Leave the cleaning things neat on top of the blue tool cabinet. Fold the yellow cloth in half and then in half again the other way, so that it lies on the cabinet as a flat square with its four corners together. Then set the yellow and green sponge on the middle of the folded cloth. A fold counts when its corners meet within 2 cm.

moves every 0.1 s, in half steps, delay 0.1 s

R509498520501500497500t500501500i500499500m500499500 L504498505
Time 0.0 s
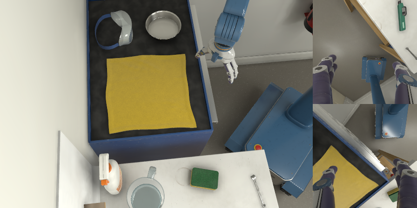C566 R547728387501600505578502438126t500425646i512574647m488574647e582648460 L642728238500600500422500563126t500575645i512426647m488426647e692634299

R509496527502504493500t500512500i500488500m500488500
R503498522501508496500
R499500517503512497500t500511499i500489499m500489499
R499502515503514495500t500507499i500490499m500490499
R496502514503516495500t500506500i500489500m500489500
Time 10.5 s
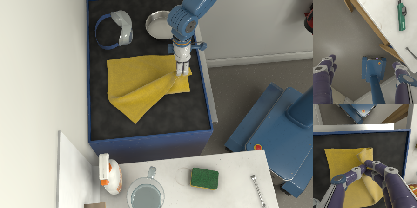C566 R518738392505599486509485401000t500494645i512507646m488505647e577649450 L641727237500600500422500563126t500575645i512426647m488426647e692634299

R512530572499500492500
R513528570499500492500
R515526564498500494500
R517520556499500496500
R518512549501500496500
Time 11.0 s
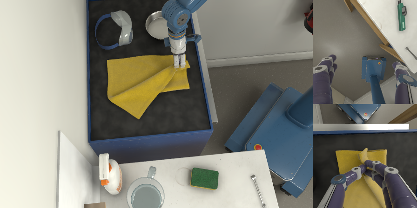C566 R517748405511598483508482402000t500494645i512507646m488505647e578663461 L641728237500600500422500563126t500575645i512426647m488426647e692634299

R518506540
R520504533499500498500
R520496527
hold
R521488518
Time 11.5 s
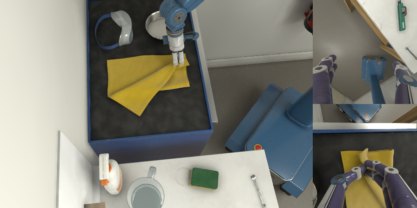C566 R517752410513598483508482402000t500494645i512507646m488505647e578667463 L641727237500600500422500563126t500575645i512426647m488426647e692634299

hold
hold
hold
R523488520
hold
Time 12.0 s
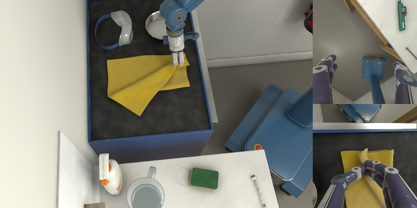C566 R517752410513598483508482402000t500494645i512507646m488505647e578667463 L641727237500600500422500563126t500575645i512426647m488426647e692634299

R523488520
hold
hold
hold
hold
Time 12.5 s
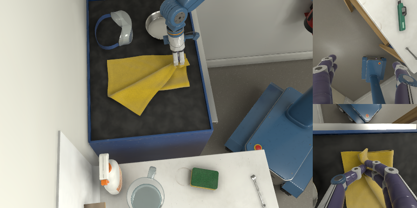C566 R517751410513598483508482402000t500494645i512507646m488505647e578668464 L641727237500600500423500563126t500575645i512426647m488426647e692634299

hold
hold
hold
hold
hold
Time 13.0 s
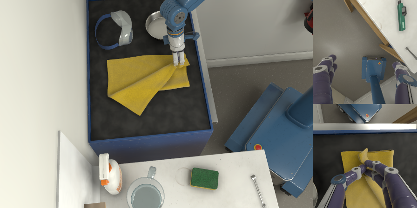C566 R517751410513598483508482402000t500494645i512507646m488505647e578668464 L641727237500600500422500563126t500575645i512426647m488426647e692634299

hold
hold
hold
R522496520496500499500
R522502520494500500500
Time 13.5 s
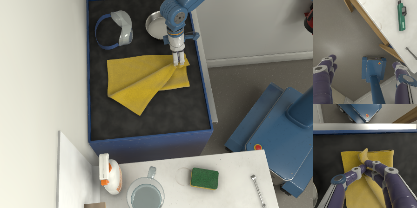C566 R517752410513598483508482402000t500494645i512507646m488505647e578668464 L641727237500600500422500563126t500575645i512426647m488426647e692634299

R520504521492498501500
R520500521
R521496518496500501500
R523490518
hold
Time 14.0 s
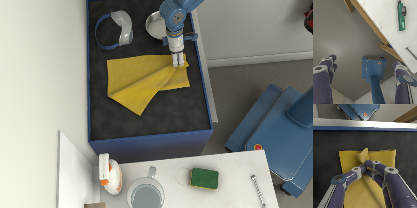C566 R517755410513597478509477403000t500494645i512507646m488505647e579670464 L641727237500600500422500563126t500575645i512426647m488426647e692634299

hold
hold
hold
hold
hold
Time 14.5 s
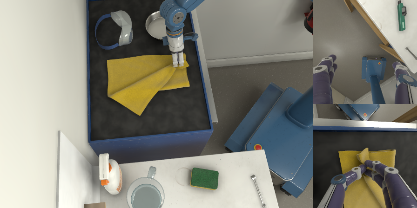C566 R517755410513597478509477403000t500494645i512507646m488505647e579671465 L641727237500600500422500563126t500575645i512426647m488426647e692634299

hold
hold
Rt500525485i500480490m500479489
Rt500511492i500492495m500492494
Rt500492499i500508499m500509499
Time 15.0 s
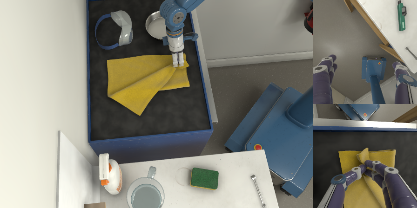C566 R517755410513597478509477403000t500494645i512507646m488505647e579671465 L641727237500600500422500563126t500575645i512426647m488426647e692634299

Rt500482500i500515500m500517500
Rt500480502i500517501m500519501
Rt500485502i500512501m500513501
Rt500495500i500505500m500505500
hold
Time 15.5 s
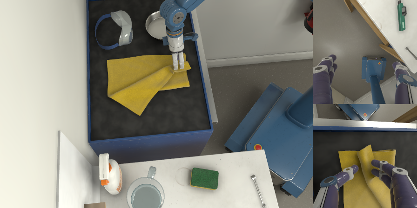C566 R517755410513597478509477403031t500475646i512523647m488523647e579671465 L641727237500600500422500563126t500575645i512426647m488426647e692634299

R523480518t500501500
R516462511499498503500
R506446498496496508500
R490442484497492516500
R475448468497488522500
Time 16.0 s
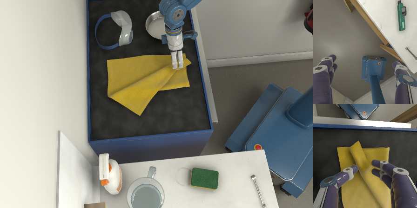C566 R514749407510597477512476404031t500476646i512523646m488523647e579669464 L641727237500600500422500563126t500575645i512426647m488426647e692634299

R460468450496486525500
R447484437495482529500
R441492431496480533500
R437492432496482533500
R437492432497482535500
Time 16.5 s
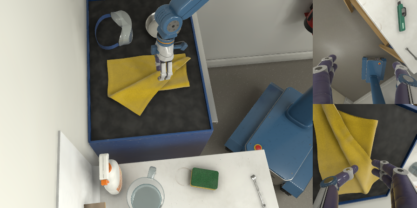C566 R498744390489596474533479408031t500476646i512523646m488523647e574652444 L641727237500600499422500563126t500575645i512426647m488426647e692634299

R440496436499482534500
R445502443500484532500
R454510452500486525500
R467522465499492517500
R480528479499496511500
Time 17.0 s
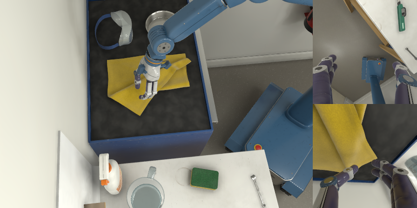C566 R481746372470591471551489415031t500476646i512523646m488523647e570655420 L641727237500600499423500563126t500575645i512426647m488426647e692634299

R490526489499498509500
R497516499
R504506507
hold
hold
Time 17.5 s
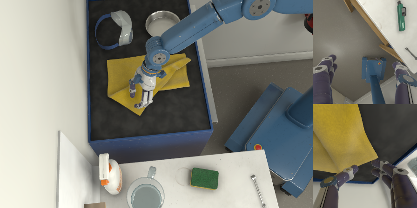C566 R477752368467589469553491416031t500476646i512523646m488523647e569662412 L641727237500600500422500563126t500575645i512426647m488426647e692634299

hold
hold
hold
R506494511
R504494511
hold
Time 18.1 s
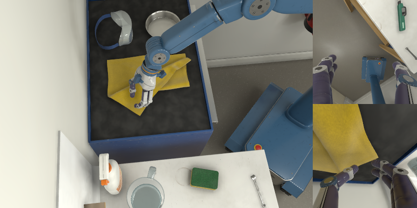C566 R477752368467589469553491416031t500476646i512523646m488523647e569663412 L641727237500600500422500563126t500575645i512426647m488426647e692634299

hold
hold
R510496509502502499500
R511500507504502499500
R513502506503500497500
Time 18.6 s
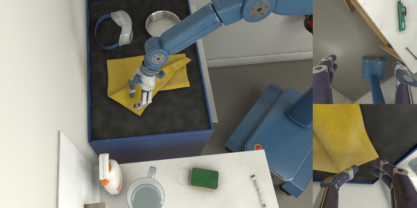C566 R476752367467590470553491416031t500476646i512523646m488523647e569664411 L641727237500600500422500563126t500575645i512426647m488426647e692634299

R513504508
R512504511
R511506513
R511506513
R513506513
